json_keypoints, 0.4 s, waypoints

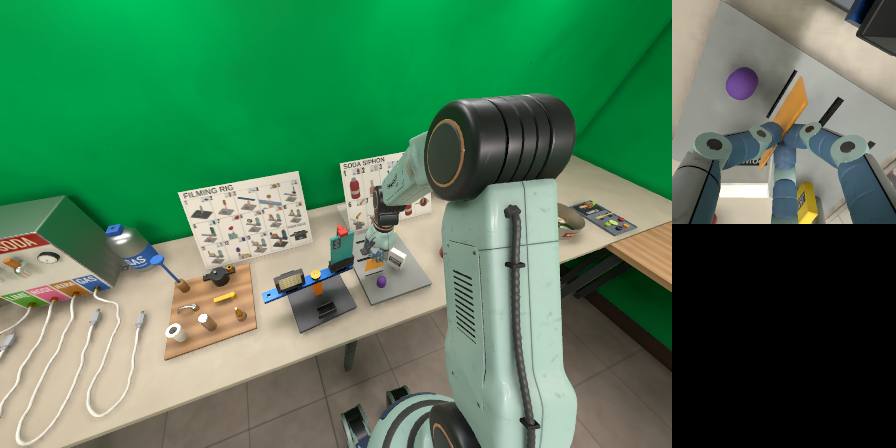R 435 -95 895, -1 0 -100, 100 1 -1, 0, tips 0 -10 147, 6 4 146, -5 4 146. Base. Head -19 46. Camera 50 184 1520, 66 -23 -72, -32 -95 0
{"arm": {"points": [435.7, -95.1, 1015.3, 424.7, -95.1, 895.3, 444.9, -94.9, 895.2], "thumb": [0.0, -10.0, 146.5], "index": [6.1, 4.2, 145.9], "middle": [-5.4, 4.1, 146.0]}, "base": [0.0, 0.0, 0.000], "head": [-0.329, 0.798]}

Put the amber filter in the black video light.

{"arm": {"points": [383.6, -73.3, 1093.6, 372.4, -73.3, 973.7, 392.4, -72.8, 973.5], "thumb": [0.0, 1.0, 140.8], "index": [-6.0, -3.3, 137.2], "middle": [7.9, -4.7, 137.4]}}
